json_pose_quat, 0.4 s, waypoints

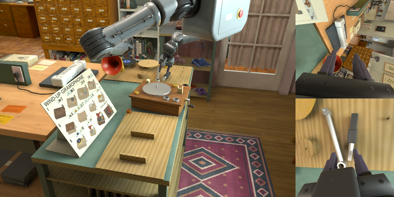R 481 -231 84, 37 -15 -92, -80 -55 -24, 43. L 506 256 344, 88 2 -47, 47 -7 88, 43. Base. Camera -601 1069 798, 60 -63 -49, -73 -69 -1
{"right": {"position": [0.481, -0.231, 0.084], "rotation": [0.025, -0.856, 0.474, -0.203], "gripper": 0.043}, "left": {"position": [0.506, 0.256, 0.344], "rotation": [0.346, 0.623, 0.588, 0.381], "gripper": 0.043}, "base": [0.000, 0.000, 0.000]}

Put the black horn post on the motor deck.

{"right": {"position": [0.489, -0.256, 0.071], "rotation": [-0.095, -0.800, 0.576, -0.139]}, "left": {"rotation": [0.347, 0.623, 0.588, 0.381]}}
